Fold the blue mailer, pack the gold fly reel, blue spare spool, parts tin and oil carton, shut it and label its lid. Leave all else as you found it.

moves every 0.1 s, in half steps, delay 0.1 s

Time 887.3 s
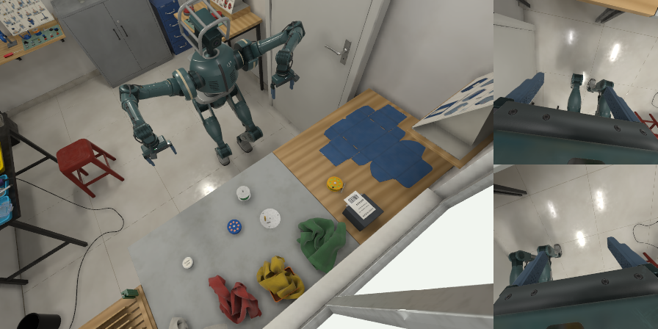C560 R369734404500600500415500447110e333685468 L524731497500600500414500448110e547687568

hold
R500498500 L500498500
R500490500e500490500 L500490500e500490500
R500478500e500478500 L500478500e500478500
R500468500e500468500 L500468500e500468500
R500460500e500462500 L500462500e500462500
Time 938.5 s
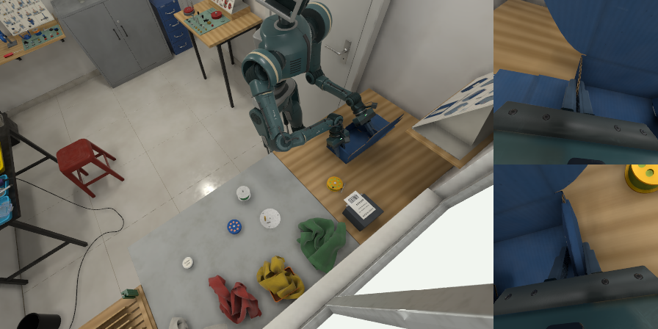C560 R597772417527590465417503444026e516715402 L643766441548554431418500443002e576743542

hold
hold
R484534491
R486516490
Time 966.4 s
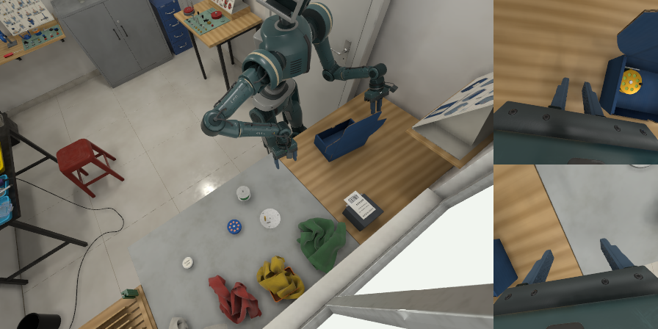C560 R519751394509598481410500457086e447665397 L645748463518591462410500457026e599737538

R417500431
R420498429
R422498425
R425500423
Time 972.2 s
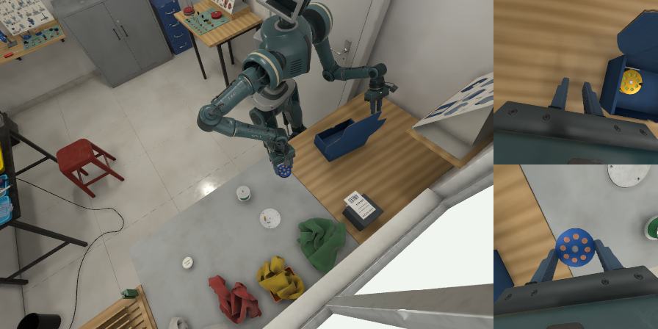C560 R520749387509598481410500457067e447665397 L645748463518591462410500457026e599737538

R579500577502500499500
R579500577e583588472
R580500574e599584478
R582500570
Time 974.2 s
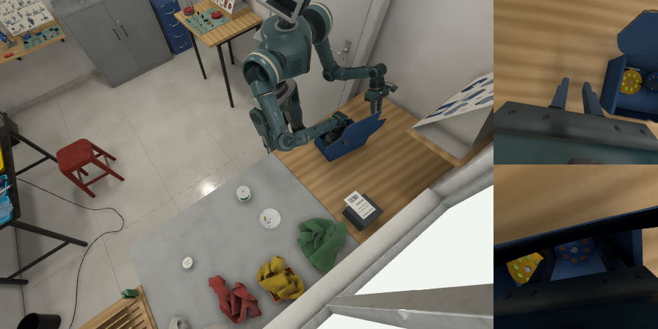C560 R592774425509598481410500457077e519716403 L645748463518591462410500457026e599737538

hold
hold
R500456500e505480487 L472482512494500495500
R499410498e510466476 L443462522487500492500
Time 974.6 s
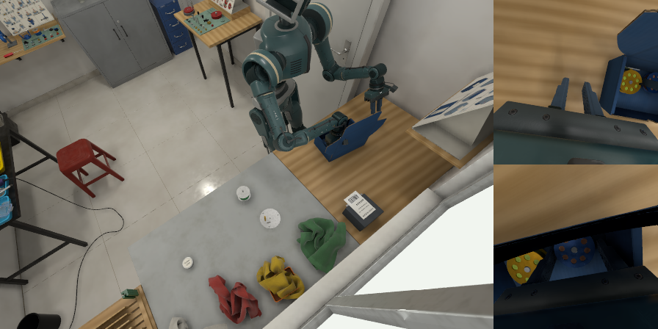C560 R592773425509598481410500457075e518716403 L644748464518590461410500457026e599737538

R494392499500498500500e506464474 L430454526485500493500
R484396499500492500500e496466473 L436458524485500493500
R457416493499482496500e465468466 L461476514491500497500
R433434490498470494500e433468459
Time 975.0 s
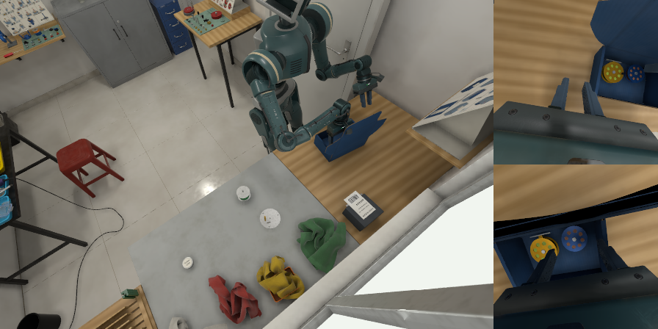C560 R589750424511598481412501453075e519708398 L631738469523584452410501457026e591740545

R429446481497464492500e419464459 L497500499
R439448471497464492500 L500500500
R457450459497464492500
R474450445497464492500
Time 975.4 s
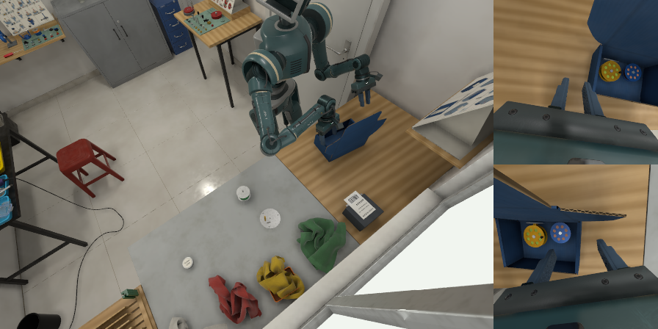C560 R574738419522596484427505431075e502701389 L630738469523584451410500457026e590741546

R487452431499464491500
R496454430498468494500
R500470454498480497500
R501490484
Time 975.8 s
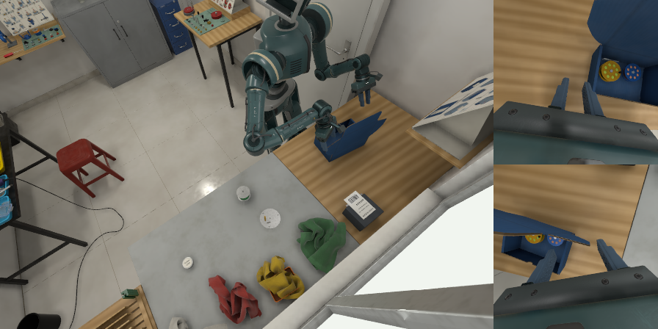C560 R572728406530595489447507416075e487690385 L630738469523584451410500457026e590741546

hold
hold
hold
B499498499
B498495496
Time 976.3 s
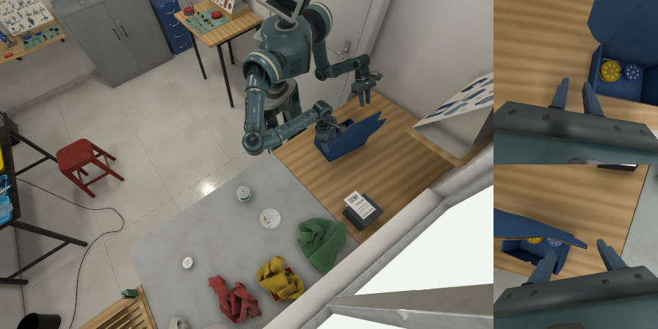C560 R572728405530595489448507415075e486689384 L630738469523584451410500457026e590741546

B497491493
B496486491
B495483489
B494480486
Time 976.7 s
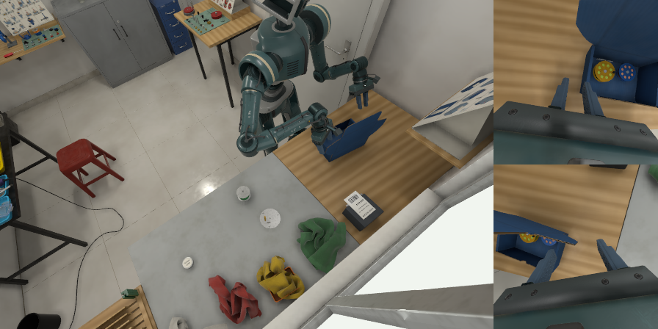C560 R565728401530595488446507416075e480689383 L625738464522584451409500459026e587741542

B493477484
B492474482
B491471480
B490469478
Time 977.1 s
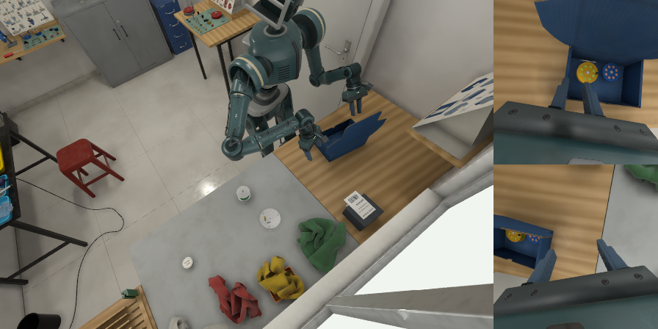C560 R550728393529595487442507419075e466689379 L613738453519584450407500464026e580741534

B490467476
B489465475
B488464475
B488463474
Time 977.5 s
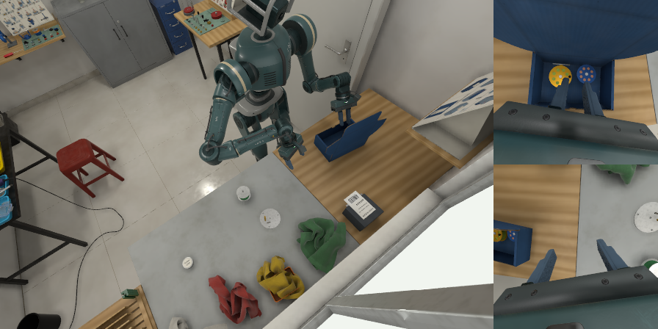C560 R528728383528595485436507424075e443689376 L595738438516584449404500471026e568741521

B488462473
B488462473
B489463474
B489463474
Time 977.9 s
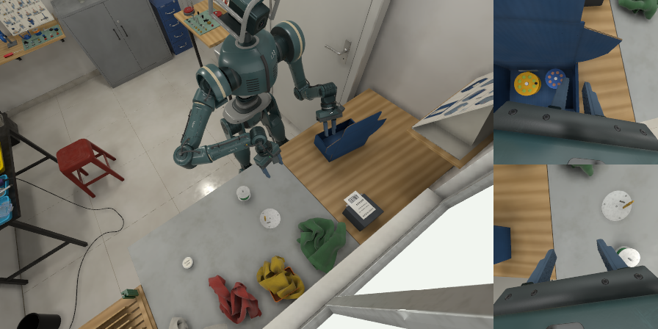C560 R503728374527595483430507429075e418689373 L574738423511584447402500479026e554741508

B488464475
B489466476
B490467477
B490469478
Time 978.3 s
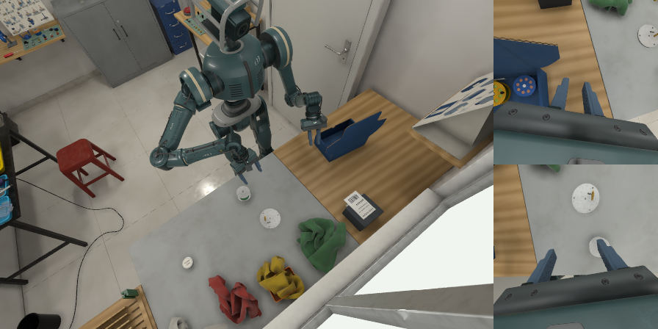C560 R479728367526595480425507435075e393689373 L554738410507584447401500486026e540741497

B491472480
B492474482
B493477484
B494481486
